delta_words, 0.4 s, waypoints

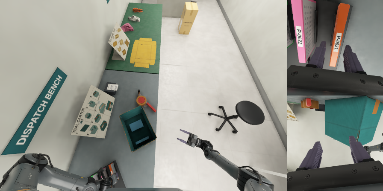R 305 874 57, -91 7 41, -38 25 -89, 64. L -225 918 -234, 0 100 0, 88 0 48, 43. Base. Head 0 64. Camera 1004, 0 90 44, 100 0 0

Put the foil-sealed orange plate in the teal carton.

R right 0 tipaway 0 L down 4 tipaway 0 close 3 B500500500 E499500
